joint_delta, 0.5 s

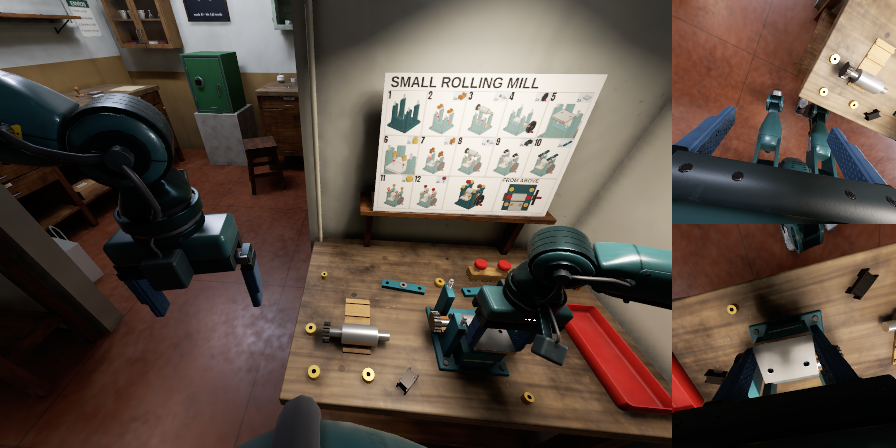R joints 91 83 -104 134 -100 80 -116, 302 -314 116, 0 0 -100, 21 98 0, 67. L joints 143 34 -127 126 -55 66 -110, 330 130 270, -1 0 -100, 0 -100 0, 110. Torso joints 428. Base. Camera 115 -11 549, 78 -9 -61, -12 -99 0

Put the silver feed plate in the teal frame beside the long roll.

R494497497499492493505490 B500500500
